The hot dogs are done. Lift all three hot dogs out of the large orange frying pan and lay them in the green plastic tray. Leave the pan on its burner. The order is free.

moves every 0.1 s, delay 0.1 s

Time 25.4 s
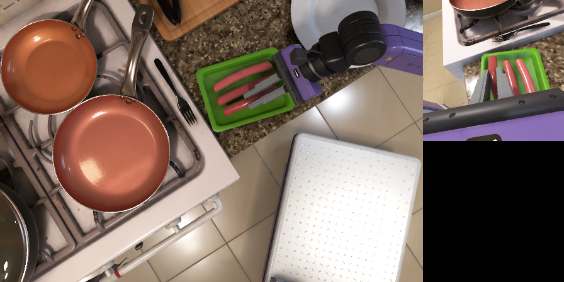C586 R522736287430565469459500591014e649722297

R501499500
hold
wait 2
R500510499500500499500
R499521499501500497500
R499523499502501497500
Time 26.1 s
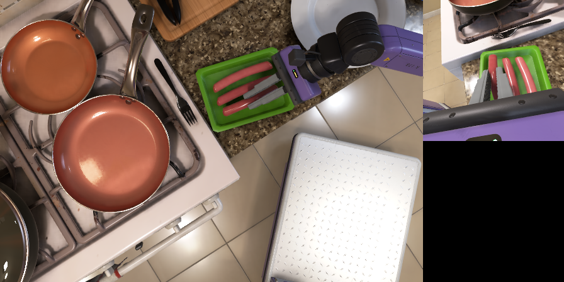C586 R522740287432566469459500591014e649722297

R500520500502501497500
R501515499
R501511500501500498513
R501505500
hold
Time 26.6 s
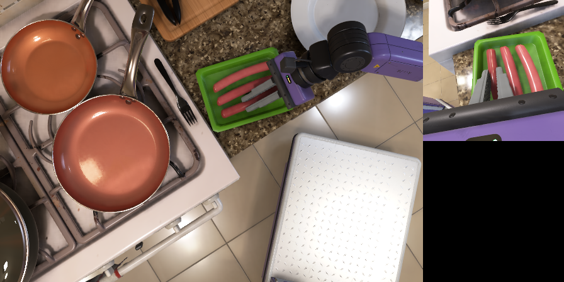C586 R522749287434570471459500591015e649723295

R500499499
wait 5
R500499499
hold
hold
hold
R501485499
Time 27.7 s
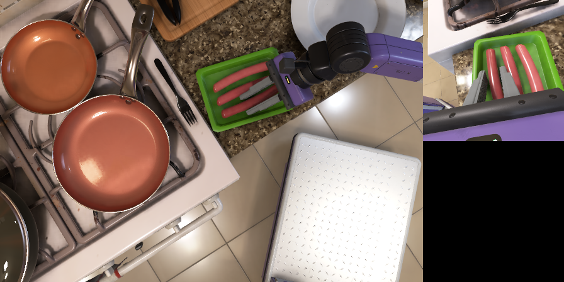C586 R522749287434570471459500591027e649723295

R502471499
R507460498e497495510
R513455496500500500540
R521455494500500500540
R526459492500500500540
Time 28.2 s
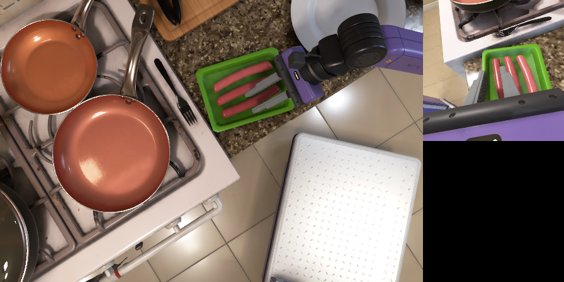C586 R525734286434570471460500591027e647721299

R528463491499500500540
R527467492499500500533
R524472494500499500500
R518477495
R510487497
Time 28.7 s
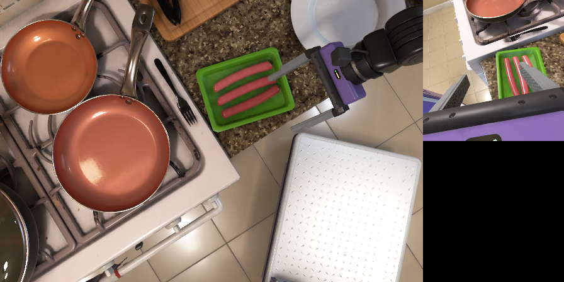C586 R538716282434569471460500592100e652718303

hold
R501499499
hold
hold
hold
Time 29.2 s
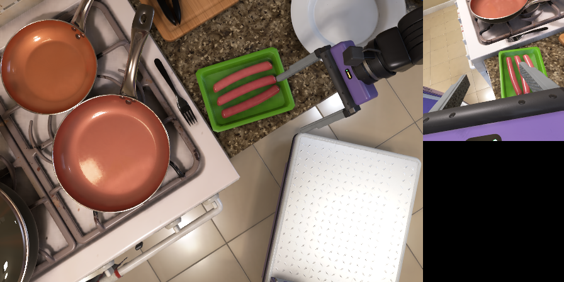C586 R541712281434570471459500591100e652718305

hold
hold
hold
hold
hold
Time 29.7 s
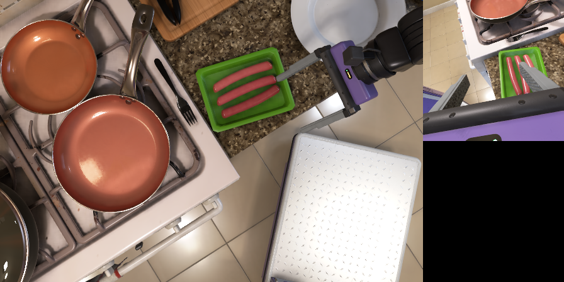C586 R541712281434570471459500591100e653718305

done
